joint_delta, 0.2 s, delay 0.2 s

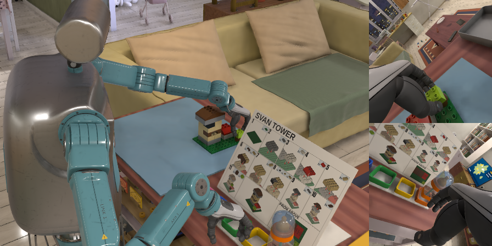R joints -2 60 -1 138 37 -78 42, 384 -321 948, 0 0 -100, 100 0 0, 57, tips 15 10 124, 21 83 125, 4 83 125. L joints 63 30 -61 55 33 -56 50, 663 316 853, 0 0 -100, -94 -33 0, 26, tips 15 -25 124, 21 -66 125, 4 -67 125. Torso joints 337. Base. Camera 22 -1228 1852, 23 84 -50, 97 -26 1

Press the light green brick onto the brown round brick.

R509499493497500497499501t500499500i500500500m500500500 L496486499468499521493485t503479494i500516496m501506498
